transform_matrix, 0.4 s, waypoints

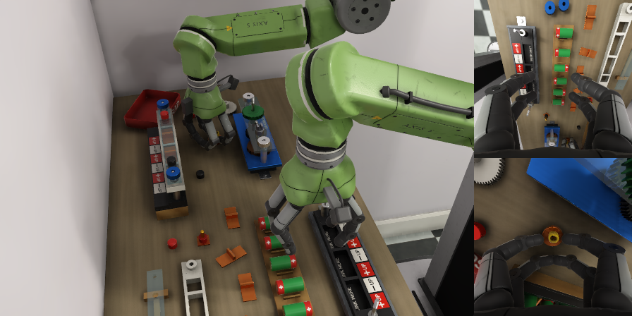R 528 -245 8, -1 1 -100, -51 86 1, 25, tips 18 -20 132, 18 20 132, -18 6 130, -18 -5 130. L 421 165 151, 0 0 -100, 100 1 0, 56, tips 18 36 147, 18 -36 147, -18 -36 147, -18 36 147. Base. Camera 587 585 683, -11 -74 -66, -98 17 -3
right matrix: -0.859 -0.512 -0.012 0.528 -0.512 0.859 0.006 -0.245 0.007 0.011 -1.000 0.008; gripper: 0.025; thumb: 0.018 -0.020 0.132; index: 0.018 0.020 0.132; middle: -0.018 0.006 0.130; ring: -0.018 -0.005 0.130
left matrix: -0.006 1.000 -0.005 0.421 1.000 0.006 -0.001 0.165 -0.001 -0.005 -1.000 0.151; gripper: 0.056; thumb: 0.018 0.036 0.147; index: 0.018 -0.036 0.147; middle: -0.018 -0.036 0.147; ring: -0.018 0.036 0.147
base: 0.000 0.000 0.000

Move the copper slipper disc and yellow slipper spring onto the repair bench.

right matrix: -0.867 -0.499 0.000 0.527 -0.499 0.867 0.004 -0.245 -0.002 0.004 -1.000 -0.004; gripper: 0.010; thumb: 0.018 -0.010 0.126; index: 0.018 0.005 0.124; middle: -0.018 -0.007 0.122; ring: -0.018 0.007 0.122
left matrix: -0.006 1.000 -0.006 0.421 1.000 0.006 -0.002 0.165 -0.002 -0.006 -1.000 0.151; thumb: 0.018 0.037 0.147
base: -0.001 0.000 0.000
